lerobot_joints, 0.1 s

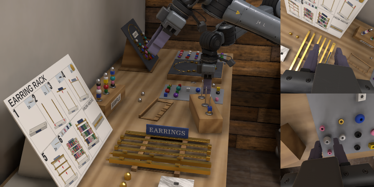R joints -20 15 -33 102 -3 -77 47, 230 -110 42, 0 0 -100, -12 -99 0, 30. L joints -14 0 4 134 13 -85 -8, 431 302 327, 57 8 -82, 14 -99 0, 40. Torso joints 700. Base. Camera 364 1515 655, 8 -93 -36, -100 -9 1
{"right_j1.pos": -19.8, "right_j2.pos": 14.7, "right_j3.pos": -33.3, "right_j4.pos": 101.7, "right_j5.pos": -3.5, "right_j6.pos": -77.2, "right_j7.pos": 46.6, "right_grip.pos": 32, "left_j1.pos": -14.1, "left_j2.pos": 0.4, "left_j3.pos": 4.0, "left_j4.pos": 133.9, "left_j5.pos": 12.8, "left_j6.pos": -85.0, "left_j7.pos": -8.3, "left_grip.pos": 43, "t1.pos": 699.7, "forward.pos": 0.0, "left.pos": 0.0, "turn_left.pos": 0.0}

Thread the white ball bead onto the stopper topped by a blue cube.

{"right_j1.pos": -19.0, "right_j2.pos": 14.4, "right_j3.pos": -33.9, "right_j4.pos": 98.7, "right_j5.pos": -3.1, "right_j6.pos": -75.0, "right_j7.pos": 46.6, "right_grip.pos": 32, "left_j1.pos": -14.1, "left_j2.pos": 0.4, "left_j3.pos": 4.0, "left_j4.pos": 134.0, "left_j5.pos": 12.8, "left_j6.pos": -85.1, "left_j7.pos": -8.3, "left_grip.pos": 43, "t1.pos": 699.6, "forward.pos": 0.0, "left.pos": 0.0, "turn_left.pos": 0.0}
